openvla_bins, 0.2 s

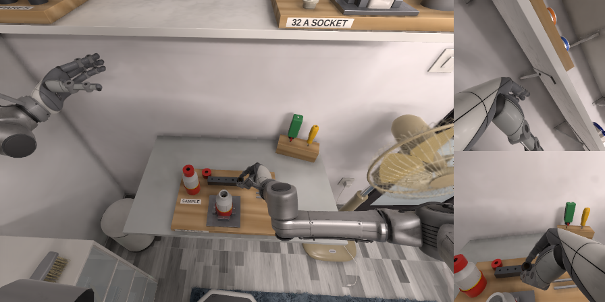R 52 103 746, -58 31 75, 38 -71 59, 9, tips 15 32 134, 17 67 135, 7 47 72, -11 45 63. L -334 -202 527, 94 -32 13, 33 75 -58, 104, tips 9 10 133, 25 -112 135, 7 -113 135, -11 -113 131. Camera 817, 0 -64 -77

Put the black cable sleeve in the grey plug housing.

105 134 102 128 128 128 0 128 128 128 128 128 128 128 128 127 128 128 128 128 128 128 128 128 128 255 128 128 128 128 128 128 128 128 128 128 128 128
